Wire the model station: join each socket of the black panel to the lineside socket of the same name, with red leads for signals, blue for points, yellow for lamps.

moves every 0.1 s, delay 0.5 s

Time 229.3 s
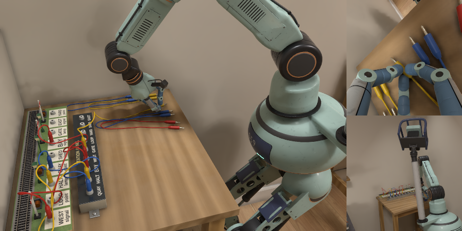C534 R489652490541586531432552448007t500489645i510504645m489506645e521534467

R504487503490500514500t500503498i492497496m507497496
R502486503492500510500t500504498i491496495m508496495
R501486502495500506500t500505497i490496494m510496494
R500492500
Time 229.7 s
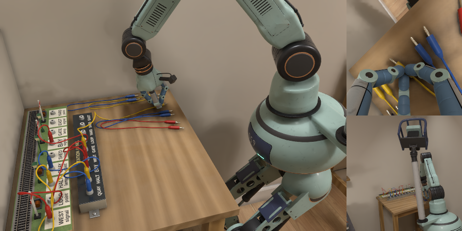C534 R490651491525595518424530443004t500492644i509504644m490505645e530525470

R500497500
hold
R500500500
hold
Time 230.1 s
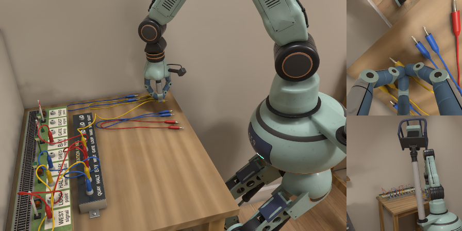C534 R491645492506600504420507440002t500493644i509503645m490504645e541517473

hold
R498507497502500497500t500506497i487495493m512495494
R496513494504500495500i487495492m512495493
R496513494504500495500
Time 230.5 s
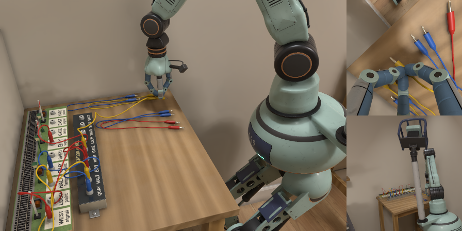C534 R491643492504600502420504440002t500494644i509503645m490504644e543516473

R499511497503500496500
R499509499
R500508500
R500505500
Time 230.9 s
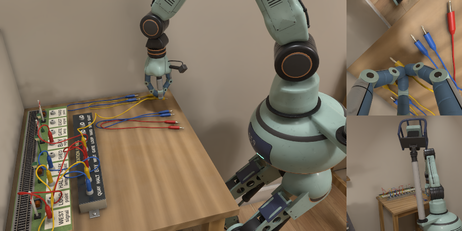C534 R491644491506600503420506440001t500494644i509503645m490504644e542516472

hold
Rt500507496i489493493m511495494
Rt500496503i502501503m499502503
Rm499501503
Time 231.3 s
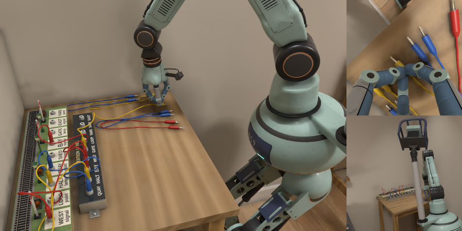C534 R490649490511599508421514441001t500494644i509503645m490503644e536520472

Rt500495499i504502500m496503500
Rt500495500i503502500m497503500
Rt500495500i503502500m497502500
Rt500495500i504503501m495503501
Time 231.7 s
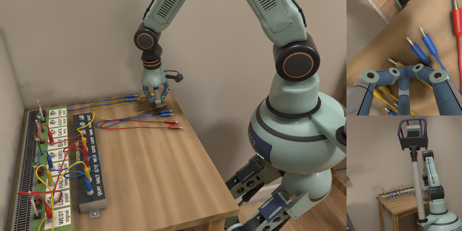C534 R490651490511599508421513441000t500495643i507504644m493504643e535521472

Rt500495500i504503500m495503501
Rt500494500i504502500
Rt500492501i505503501m495503501
Rt500492501i505503501m495502501
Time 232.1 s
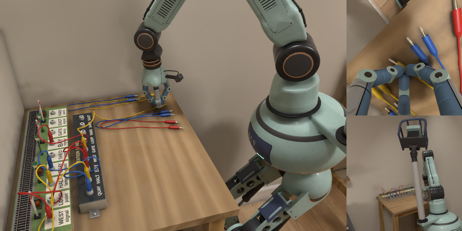C534 R490650490511599508421513441006t500490644i510505645m490506645e535521472

Rt500491501i505503501
Rt500491501m498501500
Rt500491501
Rt500491501
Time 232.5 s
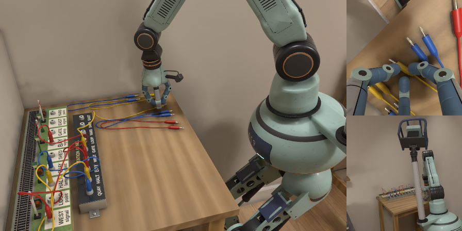C534 R490651490511599508421513441018t500483645i514508646m485509646e535521472

Rt500491500
R500497500t500491500
R500493500
R500488500500500501500
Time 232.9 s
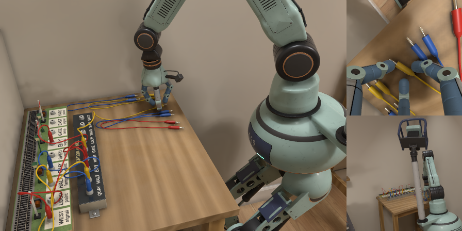C534 R490651490511599508421513441032t500473646i519511647m480511647e535521472

R500485500498500503500
R500484500496500505500
R499485499496500505500
R499489499497500503500
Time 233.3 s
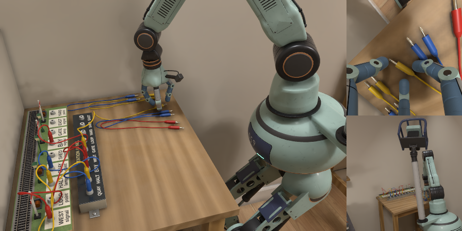C534 R490650490511599508421514441040t500462647i520512647m480511647e536520472

R499495499499500502500
hold
hold
hold
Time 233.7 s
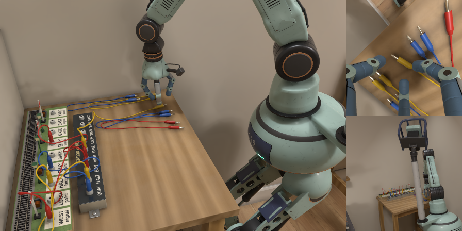C534 R490644490507600505420508440042t500459647i520512647m480511647e541517472

Rt500507500i495497500m505497500
hold
Rm504498500
hold
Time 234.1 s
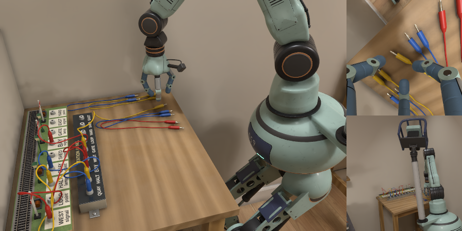C534 R489641489503600502420504440042t500459647i520512647m480511647e544515471

Rt500501500
hold
hold
hold
hold
